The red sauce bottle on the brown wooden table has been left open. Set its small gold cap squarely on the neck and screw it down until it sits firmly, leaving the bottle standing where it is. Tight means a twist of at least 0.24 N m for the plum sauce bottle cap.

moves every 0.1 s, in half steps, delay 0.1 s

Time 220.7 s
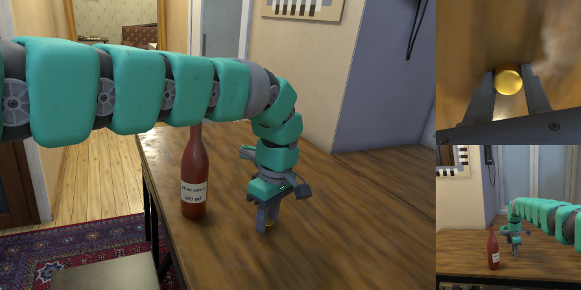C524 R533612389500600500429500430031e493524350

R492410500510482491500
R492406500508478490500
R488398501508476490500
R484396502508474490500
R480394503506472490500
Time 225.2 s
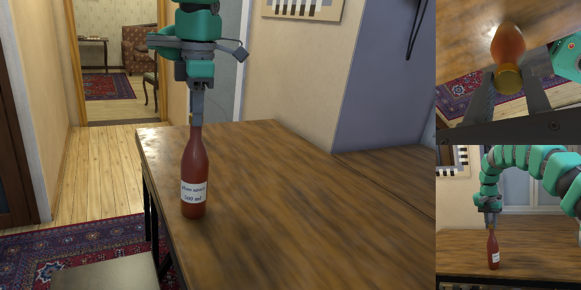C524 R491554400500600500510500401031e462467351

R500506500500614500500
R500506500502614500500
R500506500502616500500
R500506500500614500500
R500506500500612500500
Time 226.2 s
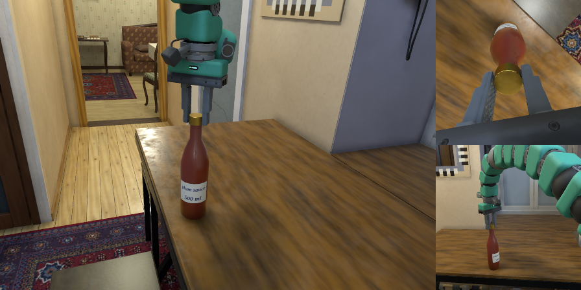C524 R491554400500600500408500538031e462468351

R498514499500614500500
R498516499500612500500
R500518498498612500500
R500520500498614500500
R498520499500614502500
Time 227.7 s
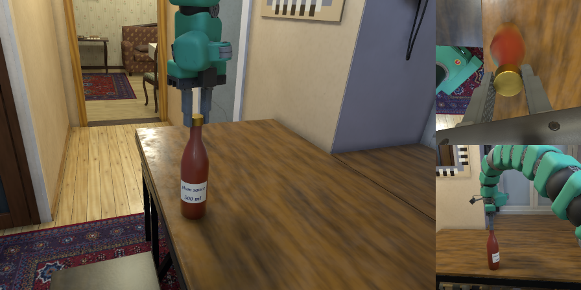C524 R491555400500600501583499556031e461469351

R500524498498540500500
R500524498500528500500
hold
hold
hold
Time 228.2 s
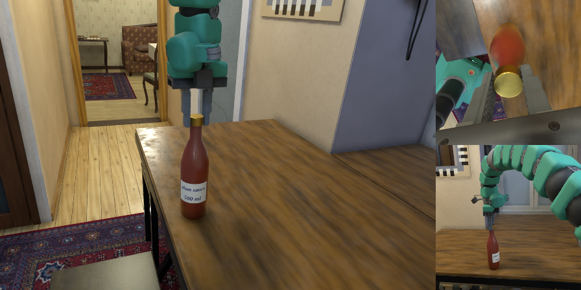C524 R491555400500600501593499538030e460470351

R498512499
R498504499498502500525
R498502499
R500500500
hold
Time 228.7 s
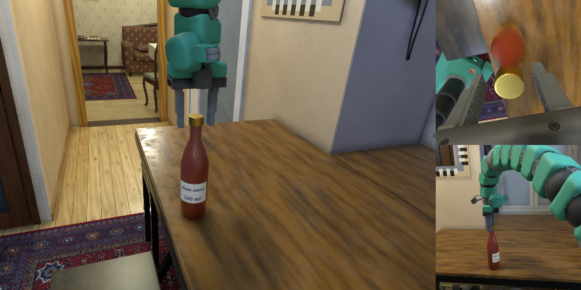C524 R491556400500600499593500537055e460470352

R500496498502500500505
R497476495504500499500
R496454491506500499512
R490446482511502493500
R486448475516502490513
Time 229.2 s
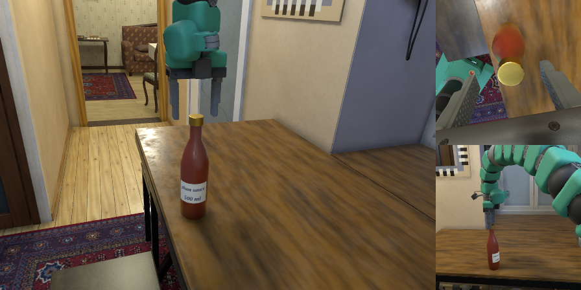C524 R490549399502600503593497537072e460465349

R482450467520500489500
R482462465522500487500
R479474464523500486512
R477478462523498486500e482452416
R479482464524498488513e480460423
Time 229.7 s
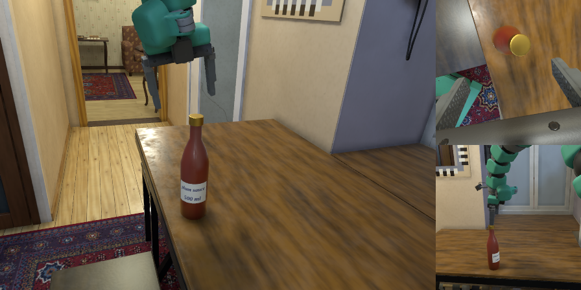C524 R485539390515596523592478534097e454448329

R479488470522500489500e475470438
R487494472517500492500e479480454
R492494485e493488477
Re500494492
hold
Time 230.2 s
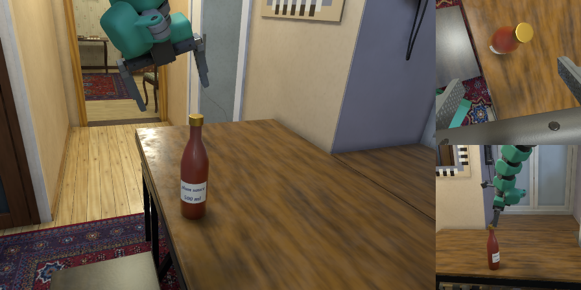C524 R482536384521590537589467530110e449441315

hold
R500502500
hold
R498504500
hold
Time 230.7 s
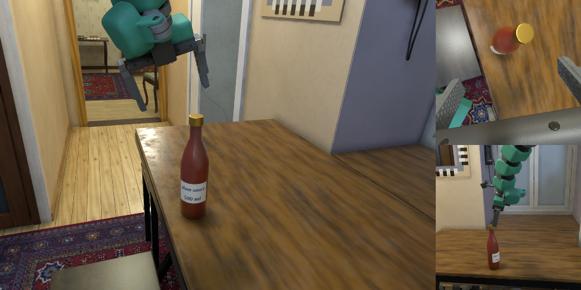C524 R482536384521591536589467531110e449441316

hold
hold
hold
hold
hold
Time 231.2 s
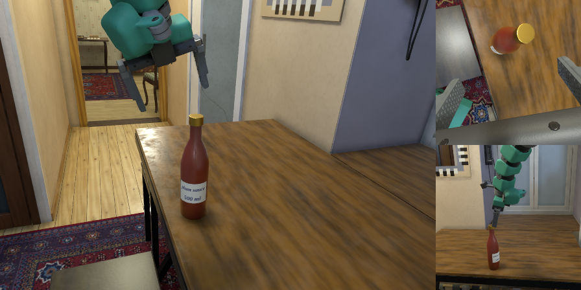C524 R482537384521591536589467531110e449441316

hold
hold
hold
hold
hold
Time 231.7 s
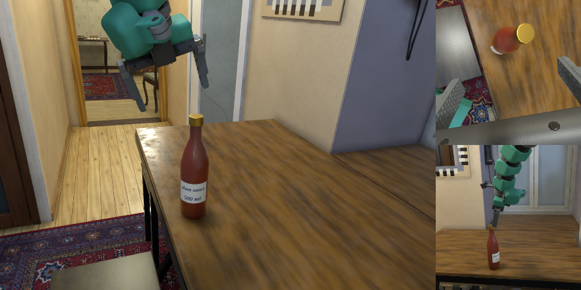C524 R482537384521591536589467531110e449441316

done
